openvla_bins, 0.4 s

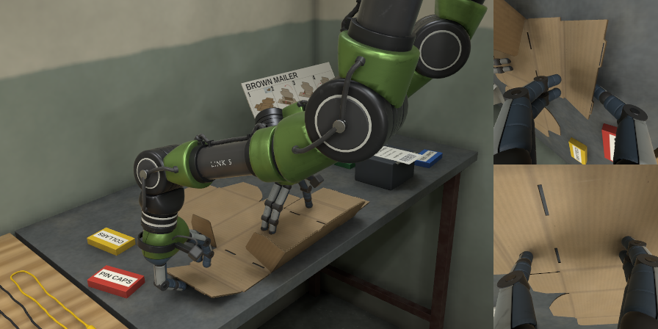R 99 114 1191, -2 91 42, -68 30 -67, 126, tips 0 -76 145, 12 74 146, -12 74 147. L -104 199 962, 32 63 70, -60 71 -37, 44, tips 0 31 145, 12 -30 147, -12 -30 147. Base. Camera 575, -5 -93 -38

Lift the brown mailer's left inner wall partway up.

128 128 128 128 128 128 238 128 128 129 128 128 128 128 128 128 139 89 126 142 132 121 89 128 128 128 128 128 128 128 128 128 128 128 128
